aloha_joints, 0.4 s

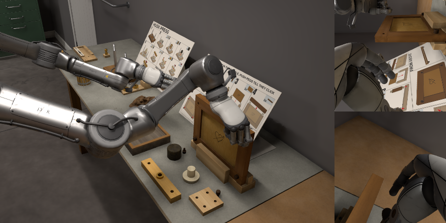R joints 53 37 -30 63 14 -104 107, 777 -480 212, 18 -1 -98, -4 -100 0, 13, tips 16 30 122, 18 72 124, 7 46 79, -11 43 71. L joints 53 24 -64 64 11 7 -6, 831 -44 173, 83 -30 -46, 12 92 -37, 54, tips 13 -16 134, 25 -85 135, 6 -86 135, -11 -87 131. Torso joints 831. Base. Camera 212 -1024 791, 43 73 -53, 86 -51 0
[0.932, 0.420, -1.121, 1.122, 0.184, 0.126, -0.101, 0.52, 0.013, -0.016, 0.134, 0.025, -0.085, 0.135, 0.006, -0.086, 0.135, -0.011, -0.087, 0.131, 0.923, 0.645, -0.518, 1.105, 0.243, -1.810, 1.872, 0.12, 0.016, 0.030, 0.122, 0.018, 0.072, 0.124, 0.007, 0.046, 0.079, -0.011, 0.043, 0.071, 0.831, 0.000, 0.000, 0.000]

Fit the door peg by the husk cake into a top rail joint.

[0.933, 0.418, -1.122, 1.118, 0.185, 0.129, -0.102, 0.52, 0.013, -0.016, 0.134, 0.025, -0.085, 0.135, 0.006, -0.086, 0.135, -0.011, -0.087, 0.131, 0.859, 0.670, -0.476, 1.240, 0.233, -1.885, 1.874, 0.13, 0.016, 0.030, 0.122, 0.017, 0.072, 0.123, 0.007, 0.047, 0.080, -0.011, 0.044, 0.071, 0.831, 0.000, 0.000, 0.000]
